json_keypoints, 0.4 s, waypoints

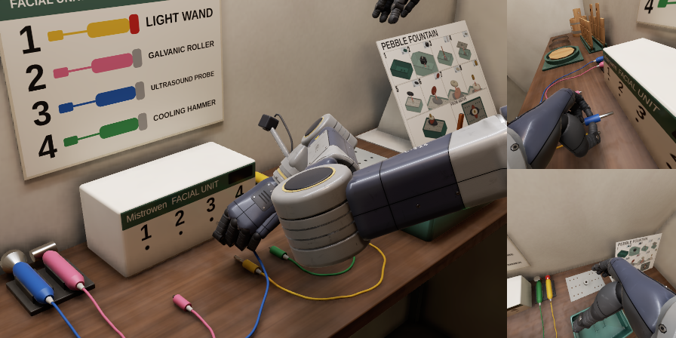R 555 -73 386, 19 37 -91, 74 -66 -12, 96, tips 15 -12 123, 21 106 124, 4 106 125, -13 107 122, -28 104 102. L 569 295 51, 45 2 -89, 4 -100 0, 2, tips 18 -33 106, 18 -57 109, 6 -43 67, -10 -40 60, -21 -40 54. Base. Camera -75 836 572, 67 -61 -42, -68 -74 0
{"right": {"points": [532.4, -117.9, 494.6, 512.2, -34.8, 392.4, 598.1, -111.5, 378.8], "thumb": [14.9, -12.0, 123.1], "index": [21.1, 105.6, 124.2], "middle": [3.9, 106.3, 125.3], "ring": [-12.6, 106.7, 121.6], "little": [-28.2, 104.4, 102.2]}, "left": {"points": [515.6, 292.1, 158.5, 570.0, 283.6, 51.3, 569.0, 305.9, 51.3], "thumb": [18.0, -33.0, 106.4], "index": [18.3, -57.3, 108.6], "middle": [6.4, -43.4, 67.5], "ring": [-9.6, -39.9, 59.9], "little": [-20.9, -40.0, 54.2]}, "base": [0.0, 0.0, 0.000]}

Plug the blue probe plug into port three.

{"right": {"points": [531.8, -118.4, 494.6, 511.4, -35.2, 392.5, 597.5, -111.8, 378.9]}, "left": {"points": [547.4, 268.5, 142.2, 600.4, 262.0, 34.2, 599.2, 282.0, 34.3], "thumb": [18.0, -40.0, 102.4], "index": [20.5, -46.3, 102.6], "middle": [6.4, -44.4, 63.6], "ring": [-9.6, -41.0, 56.9], "little": [-21.1, -41.0, 51.3]}, "base": [0.1, -0.1, 0.000]}
